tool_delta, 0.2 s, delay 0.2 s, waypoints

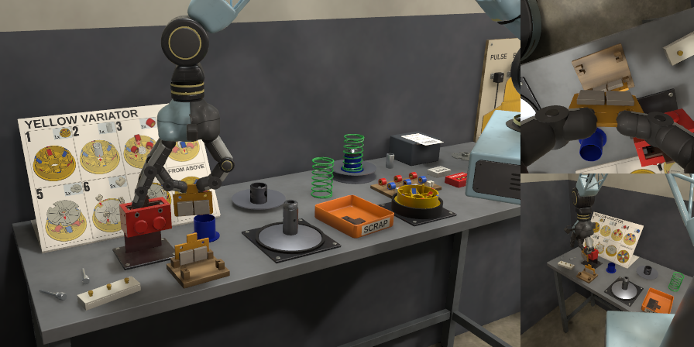R -129 384 1002, 0 100 0, -99 0 -13, 15, tips 0 -21 157, 30 98 176, 0 17 160, -30 98 176. Camera 568, 0 33 94, 100 0 0

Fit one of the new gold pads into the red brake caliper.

R485519492500500568486t500523486i500500500m500463472r500500500
